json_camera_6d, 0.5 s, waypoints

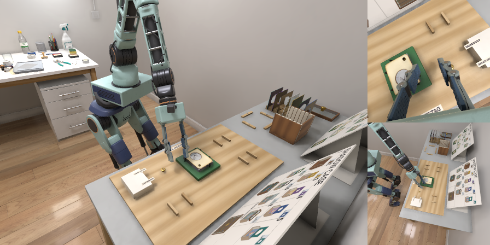R -22 115 749, 18 98 5, -91 19 -38, 48. Base. Camera 1379, 5 -84 -54
{"arm": {"position": [-0.022, 0.115, 0.749], "rotation": [0.383, -0.026, -0.923, -0.905, 0.186, -0.381], "gripper": 0.048}, "base": [0.000, 0.000, 0.000]}

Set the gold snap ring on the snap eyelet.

{"arm": {"position": [-0.075, 0.138, 0.743], "rotation": [0.209, -0.266, -0.941, -0.965, 0.097, -0.242], "gripper": 0.048}, "base": [0.000, 0.000, 0.000]}
